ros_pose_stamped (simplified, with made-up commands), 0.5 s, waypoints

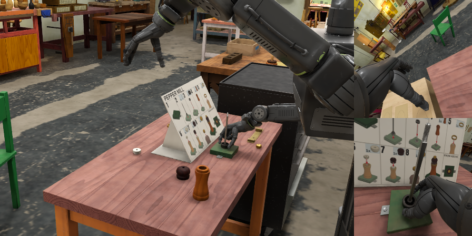R 318 -504 38, 36 35 -87, 71 -71 0, 28, tips 13 11 104, 13 67 106, 5 37 62, -9 34 56, -18 33 50. L 548 -53 453, 0 0 -100, -100 0 0, 81, tips 13 10 103, 18 -89 104, 3 -90 105, -11 -90 102, -24 -88 86. Base. Camera 272 1012 690, 15 -93 -34, -98 -18 4
right_pose: {position: {x: 0.3176, y: -0.5038, z: 0.0381}, orientation: {x: -0.893, y: -0.369, z: -0.240, w: 0.098}}
right_gripper: {position: 0.0285}
right_thumb: {thumb_x: 0.0128, thumb_y: 0.0109, thumb_z: 0.1044}
right_index: {index_x: 0.0127, index_y: 0.0673, index_z: 0.1057}
right_middle: {middle_x: 0.0054, middle_y: 0.0366, middle_z: 0.0623}
right_ring: {ring_x: -0.0086, ring_y: 0.0337, ring_z: 0.0558}
right_little: {little_x: -0.0178, little_y: 0.0332, little_z: 0.0496}
left_pose: {position: {x: 0.5483, y: -0.0526, z: 0.4533}, orientation: {x: -0.707, y: 0.707, z: 0.001, w: 0.000}}
left_gripper: {position: 0.0806}
left_thumb: {thumb_x: 0.0127, thumb_y: 0.0103, thumb_z: 0.1033}
left_index: {index_x: 0.0177, index_y: -0.0891, index_z: 0.1042}
left_middle: {middle_x: 0.0033, middle_y: -0.0896, middle_z: 0.1052}
left_ring: {ring_x: -0.0105, ring_y: -0.0901, ring_z: 0.1021}
left_little: {little_x: -0.0237, little_y: -0.0879, little_z: 0.0857}
base: {forward: 0.0000, left: 0.0000, turn_left: 0.000}

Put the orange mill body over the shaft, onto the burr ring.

right_pose: {position: {x: 0.2816, y: -0.5194, z: 0.0839}, orientation: {x: -0.886, y: -0.382, z: -0.239, w: 0.109}}
right_gripper: {position: 0.0410}
right_thumb: {thumb_x: 0.0127, thumb_y: 0.0014, thumb_z: 0.1044}
right_index: {index_x: 0.0127, index_y: 0.0769, index_z: 0.1057}
right_middle: {middle_x: 0.0054, middle_y: 0.0367, middle_z: 0.0623}
right_ring: {ring_x: -0.0087, ring_y: 0.0335, ring_z: 0.0551}
right_little: {little_x: -0.0174, little_y: 0.0333, little_z: 0.0500}
left_pose: {position: {x: 0.5483, y: -0.0525, z: 0.4533}, orientation: {x: -0.707, y: 0.707, z: 0.001, w: 0.000}}
